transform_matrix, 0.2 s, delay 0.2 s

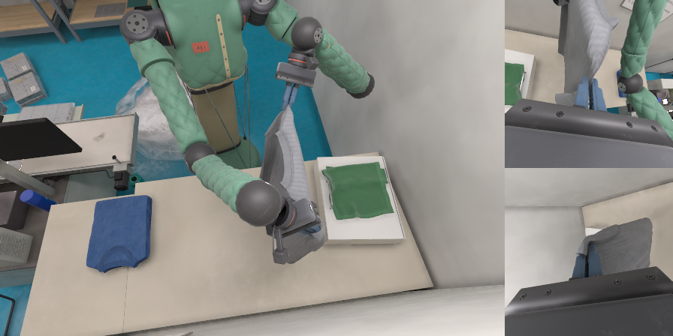R 1005 18 684, 29 56 -77, -10 -78 -61, 3. L 632 117 683, 53 -47 -71, -45 -86 24, 4. Base. Camera 1101 -159 1313, -44 14 -89, 36 93 -3
right matrix: 0.951 -0.104 0.290 1.005 -0.257 -0.785 0.564 0.018 0.169 -0.611 -0.773 0.684; gripper: 0.003
left matrix: 0.719 -0.454 0.527 0.632 -0.196 -0.859 -0.473 0.117 0.667 0.237 -0.706 0.683; gripper: 0.004
base: 0.000 0.000 0.000

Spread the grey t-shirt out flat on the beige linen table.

right matrix: 0.956 -0.138 0.259 1.009 -0.263 -0.795 0.547 0.062 0.130 -0.591 -0.796 0.665; gripper: 0.000
left matrix: 0.753 -0.429 0.499 0.629 -0.206 -0.874 -0.440 0.164 0.625 0.229 -0.746 0.663; gripper: 0.000
